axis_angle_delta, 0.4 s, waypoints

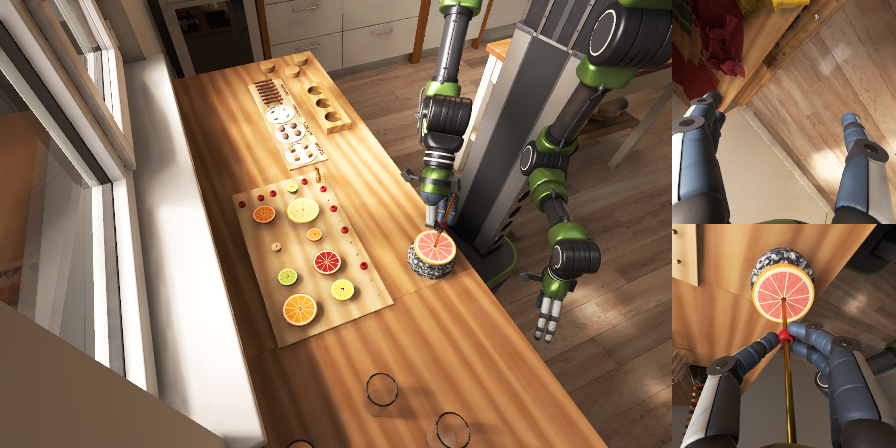R 489 226 992, -13 29 -95, -92 -38 1, 10, tips 0 -14 145, 12 13 146, -12 14 146. L 289 477 717, 31 34 -89, -76 -47 -45, 126, tips 0 75 145, 12 -74 147, -12 -74 147. Base. Camera 956 525 1640, -33 -52 -79, -84 54 0

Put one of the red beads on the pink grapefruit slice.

right position: 0.0 0.0 -7.2; rotation: 0.98 0.11 -0.17 0.3; gripper: 0.0; thumb: 0.0 0.3 -0.1; index: 0.0 -0.2 -0.1; middle: 0.0 -0.2 -0.1
left position: 0.0 0.0 0.0; rotation: 0.92 0.39 -0.04 0.3
base: 0.0 0.1 0.0
